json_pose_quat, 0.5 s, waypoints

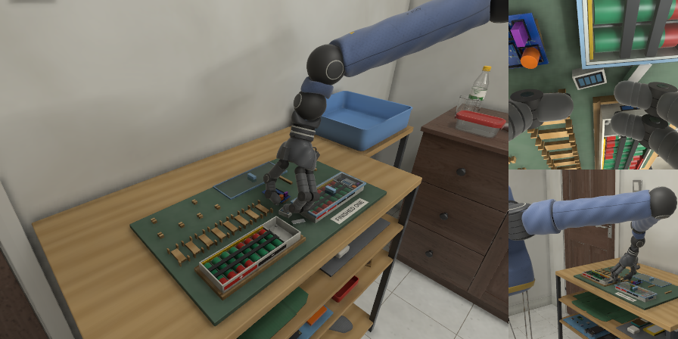R 689 -196 42, -8 40 -91, -98 12 13, 33, tips 0 -29 159, 15 27 160, -15 27 160. Base. Camera 288 308 520, 61 -61 -50, -70 -71 1
{"arm": {"position": [0.689, -0.196, 0.042], "rotation": [0.103, -0.640, 0.740, 0.179], "gripper": 0.033, "thumb": [0.000, -0.029, 0.159], "index": [0.015, 0.027, 0.160], "middle": [-0.015, 0.027, 0.160]}, "base": [0.000, 0.000, 0.000]}

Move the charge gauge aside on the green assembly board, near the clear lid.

{"arm": {"position": [0.689, -0.196, 0.021], "rotation": [0.103, -0.637, 0.743, 0.178], "middle": [-0.015, 0.027, 0.161]}}
